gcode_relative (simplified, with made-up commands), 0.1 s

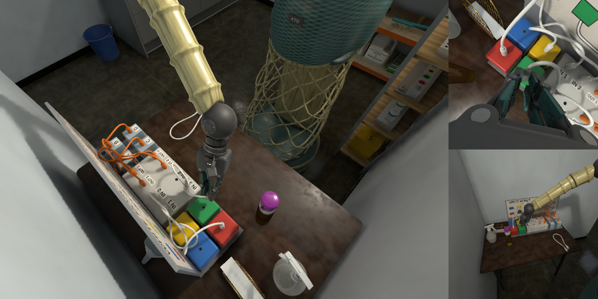R 814 131 160, 43 15 -89, 33 -94 0, 15. Base. Camera 951 336 801, -36 -35 -86, -65 76 -4

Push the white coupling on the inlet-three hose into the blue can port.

G91 G1 X15.9 Y4.4 Z-4.6 A1.9 B-4.0 C4.1 S7.4
